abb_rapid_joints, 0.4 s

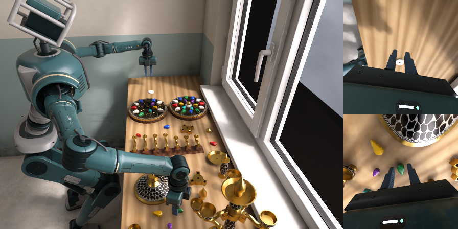R joints 84 85 -105 78 -86 70 -147, 373 -594 713, 0 0 -100, 65 76 0, 34. L joints 68 46 -60 70 -109 97 88, 554 363 783, 1 -1 -100, 94 -35 1, 21. Torso joints 260. Base. Camera 158 -1090 1505, 30 76 -57, 93 -36 0
T_ROB_R: MoveAbsJ [83.6,84.5,-104.6,77.5,-86.1,69.6,-146.8], vmax, fine, tool0;
T_ROB_R: g_MoveTo 34.0;
T_ROB_L: MoveAbsJ [67.7,46.5,-59.7,70.4,-108.9,96.7,88.3], vmax, fine, tool0;
T_ROB_L: g_MoveTo 21.0;
Set_torso [260.2];
Set_base [0.0,0.0,0.0];

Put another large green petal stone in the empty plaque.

T_ROB_R: MoveAbsJ [83.1,84.3,-104.9,77.2,-85.9,68.9,-146.9], vmax, fine, tool0;
Set_base [0.1,0.0,0.0];
